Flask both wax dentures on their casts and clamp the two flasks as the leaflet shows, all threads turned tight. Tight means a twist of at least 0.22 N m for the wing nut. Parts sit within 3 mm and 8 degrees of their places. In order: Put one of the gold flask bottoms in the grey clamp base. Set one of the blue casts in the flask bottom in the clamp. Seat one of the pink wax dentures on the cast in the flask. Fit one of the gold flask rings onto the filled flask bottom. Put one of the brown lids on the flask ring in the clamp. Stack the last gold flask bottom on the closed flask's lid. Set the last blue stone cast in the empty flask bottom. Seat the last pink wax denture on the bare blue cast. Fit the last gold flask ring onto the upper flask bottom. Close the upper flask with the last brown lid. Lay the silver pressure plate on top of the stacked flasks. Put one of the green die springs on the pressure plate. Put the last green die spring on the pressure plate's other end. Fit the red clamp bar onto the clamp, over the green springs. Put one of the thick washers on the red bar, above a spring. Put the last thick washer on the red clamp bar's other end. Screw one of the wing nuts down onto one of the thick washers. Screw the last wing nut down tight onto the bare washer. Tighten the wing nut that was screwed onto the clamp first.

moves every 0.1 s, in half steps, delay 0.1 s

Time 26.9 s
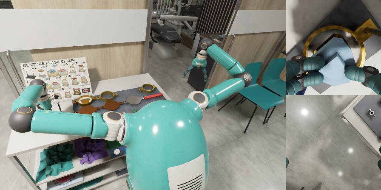C538 R603640488500600500405500532126t500425646i512574647m488574647e656614448 L373688418499600499581500442025t500523629i512481630m488480630e402618351

L500522502496498499500
L502526502496498499500
L502522500496498501500
L500516498
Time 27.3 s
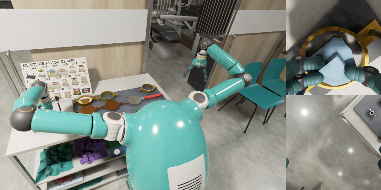C538 R603640488500600500405500532126t500425646i512574647m488574647e656614448 L373692419500600497582498443025t500523629i512481630m488480630e401619353

L500512500500500500500
L500510500
L500506500
hold
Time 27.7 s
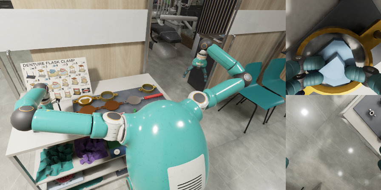C538 R603640488500600500405500532126t500425646i512574647m488574647e656614448 L373695419499600496582498443025t500523629i512481630m488480630e401619354

hold
L500500500t500495497i500503499m500504498
Lt500498499i500501499m500501499
Lt500501500i500499500m500499500
Lt500503500i500498500m500498500
